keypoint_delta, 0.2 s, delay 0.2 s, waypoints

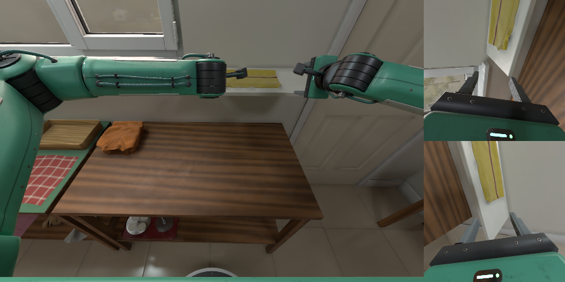R 303 253 547, -5 46 89, 3 -89 46, 72. L -23 252 555, -10 41 91, -4 91 -42, 72. Base. Head 0 45. Camera 680, 0 71 70, 100 0 0

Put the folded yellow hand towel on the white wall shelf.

R525507477499495508498482504 L461497487501507496501500502 B500500500
